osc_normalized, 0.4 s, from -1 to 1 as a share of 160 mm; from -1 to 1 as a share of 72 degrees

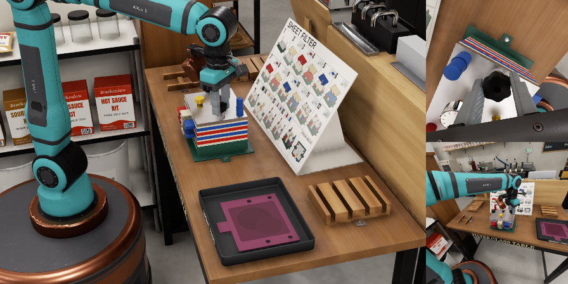R 465 -400 143, 0 0 -100, -84 -54 0, 34. Camera -73 -1692 897, 31 79 -52, 92 -39 -4

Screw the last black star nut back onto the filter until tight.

[0.001, 0.000, -0.031, 0.000, 0.000, 0.000, 1.00]
